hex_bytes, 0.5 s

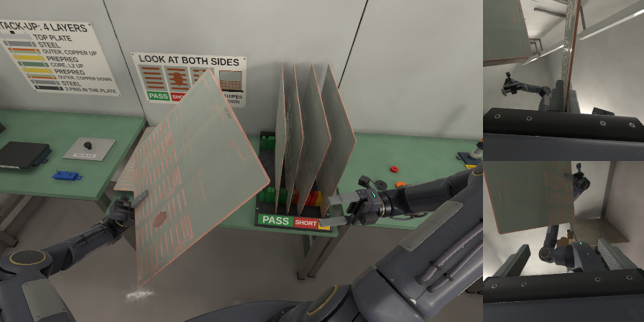R 233 557 329, -99 8 -13, 8 100 2, 110. L -302 621 429, 71 -66 24, -63 -75 -22, 2. Base. Head -14 47. Camera 924, 0 73 68, 100 0 0

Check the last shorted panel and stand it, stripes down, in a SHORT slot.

8008008008008008000017F57F78257EA7D57D3FF2800800800800800
